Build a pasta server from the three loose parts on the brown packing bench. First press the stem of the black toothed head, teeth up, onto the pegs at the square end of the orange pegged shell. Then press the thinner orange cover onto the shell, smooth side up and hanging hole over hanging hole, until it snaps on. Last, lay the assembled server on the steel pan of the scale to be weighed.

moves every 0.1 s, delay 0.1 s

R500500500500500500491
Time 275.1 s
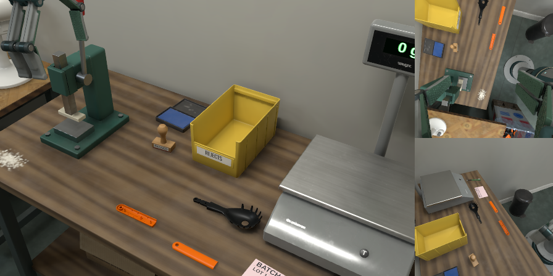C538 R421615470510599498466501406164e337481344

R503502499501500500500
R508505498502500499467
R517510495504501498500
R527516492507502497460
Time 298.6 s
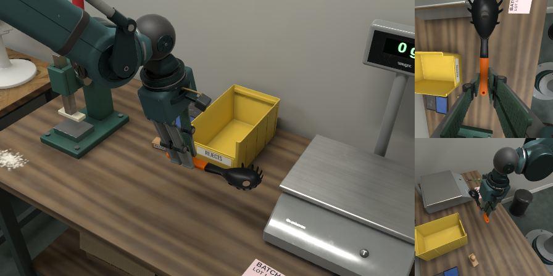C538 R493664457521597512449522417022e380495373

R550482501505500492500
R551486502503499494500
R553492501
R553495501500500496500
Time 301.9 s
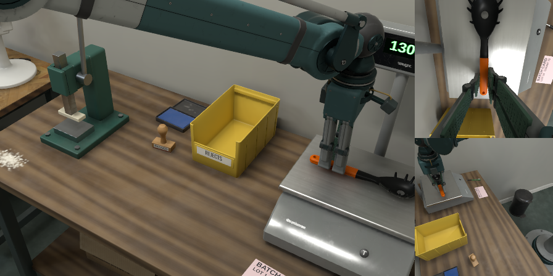C538 R571672456501600499448500414022e437540388

R500500501500500500523
hold
hold
hold
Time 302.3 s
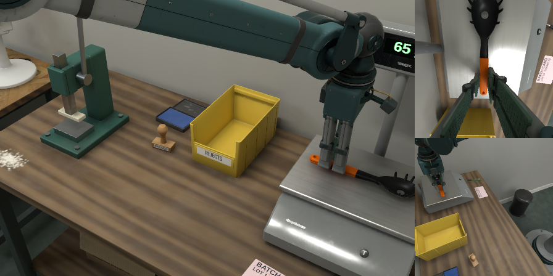C538 R571672457501600499448500414022e437540389

hold
hold
hold
hold
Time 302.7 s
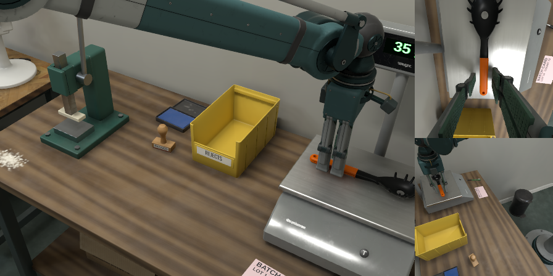C538 R571672457501600499448500414045e437540389

R500498500500500501504
R500493500
R499485499500500500511
R494473497501500499500
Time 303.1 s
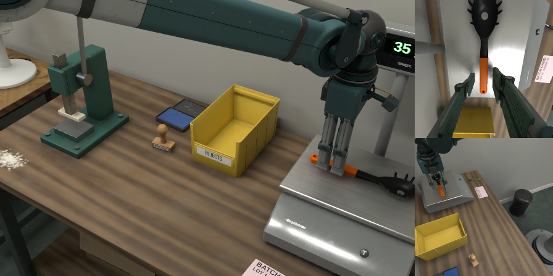C538 R571669456500600499448499414060e437539388

R489466494502500497500
R483469491503500494500
R479477489505500491500
R476479487506500489500
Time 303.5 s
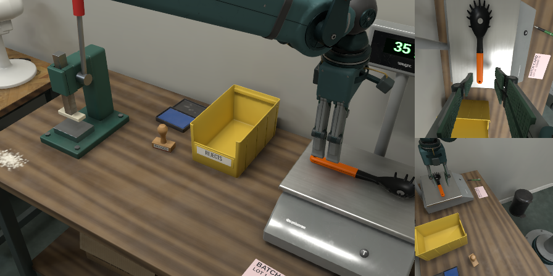C538 R563655452511599505449510415061e424524382

R473480485506500489500
R471481485505500490500
R474483486505500491500
R478485489504500492500
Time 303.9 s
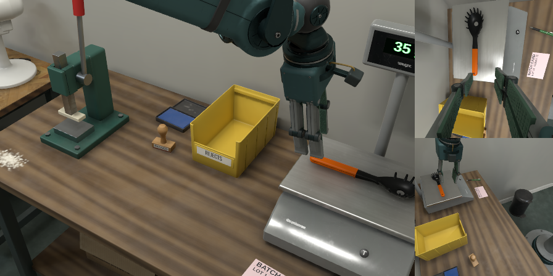C538 R552647447526596513452524416060e405506372

R485490492502500495500
R490494495501500498500
R497498498501500499500
hold
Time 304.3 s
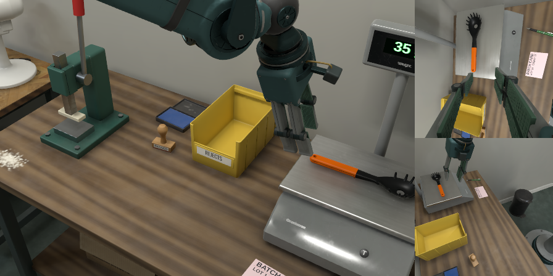C538 R547644444532594516453530417061e398501368

R500501500
hold
hold
hold
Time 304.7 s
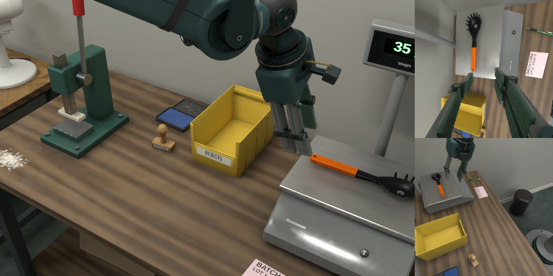C538 R547644444531594515453529417060e398501368

hold
hold
hold
hold
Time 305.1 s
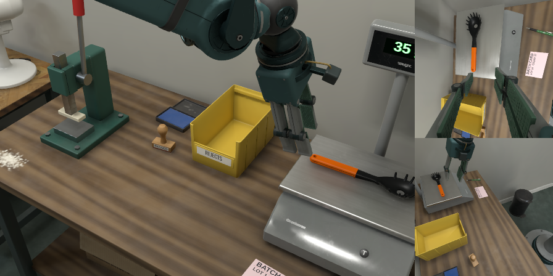C538 R547644444531594515453529417060e398501368

hold
hold
hold
hold
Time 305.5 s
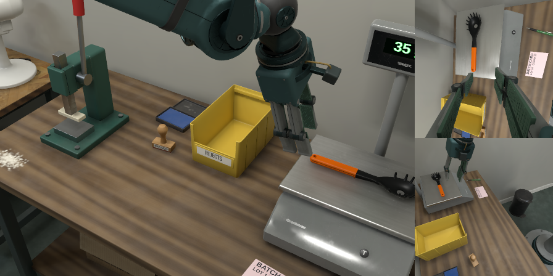C538 R547644444531594515453529417060e398501368

done
